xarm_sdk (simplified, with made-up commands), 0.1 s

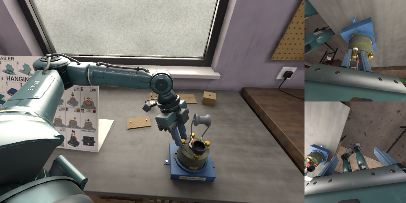R 351 -261 283, 0 0 -100, -37 -93 0, 110. L 391 124 144, -4 -43 -90, 100 -9 0, 24. Base. Camera 101 48 523, 66 44 -61, 55 -83 0
right.set_servo_cartesian([350.6, -261.5, 283.1, -179.9, -0.2, -22.0])
right.set_gripper_position(850)
left.set_servo_cartesian([391.2, 123.8, 143.6, -179.9, 25.6, 84.9])
left.set_gripper_position(187)
base.move(0.0, 0.0, 0.0)

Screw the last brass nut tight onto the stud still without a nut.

right.set_servo_cartesian([350.9, -261.3, 284.0, -179.9, -0.3, -22.0])
left.set_servo_cartesian([388.2, 122.9, 144.6, -179.9, 25.6, 109.4])
left.set_gripper_position(163)
base.move(0.0, -0.1, 0.0)
